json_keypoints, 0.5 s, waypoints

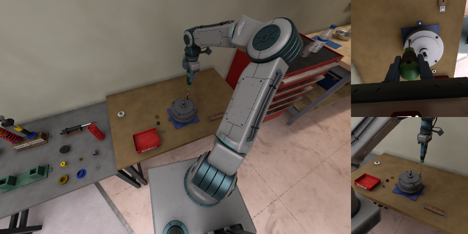R 589 -82 278, 1 -2 -100, -99 -14 0, 31. Base. Head -12 55. Camera -6 135 796, 55 -12 -82, -22 -98 0
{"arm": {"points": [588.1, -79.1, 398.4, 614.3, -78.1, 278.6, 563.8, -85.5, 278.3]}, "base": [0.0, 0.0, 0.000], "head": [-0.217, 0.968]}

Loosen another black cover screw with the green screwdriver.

{"arm": {"points": [592.3, -79.6, 398.5, 599.4, -98.1, 278.3, 578.1, -62.6, 278.8]}, "head": [-0.216, 0.968]}
